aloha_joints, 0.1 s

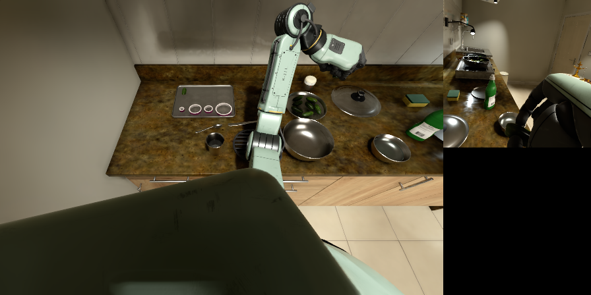R joints -63 54 90 -66 -110 71, 557 484 1168, 52 15 -84, 66 -70 28, 9, tips 23 36 129, 24 75 131, 9 54 76, -13 52 67. Torso joints 560. Base. Head 76 58. Camera 46 67 1526, 13 51 -85, 97 -24 0
[-1.097, 0.940, 1.565, -1.149, -1.920, 1.245, 0.08, 0.023, 0.036, 0.129, 0.024, 0.075, 0.131, 0.009, 0.054, 0.076, -0.013, 0.052, 0.067, 0.560, 0.000, 0.000, 0.000, 1.328, 1.012]

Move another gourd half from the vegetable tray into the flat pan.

[-1.098, 0.940, 1.566, -1.151, -1.920, 1.245, 0.00, 0.023, 0.041, 0.126, 0.025, 0.069, 0.129, 0.009, 0.054, 0.076, -0.013, 0.051, 0.068, 0.560, -0.006, 0.000, -0.091, 1.328, 1.011]
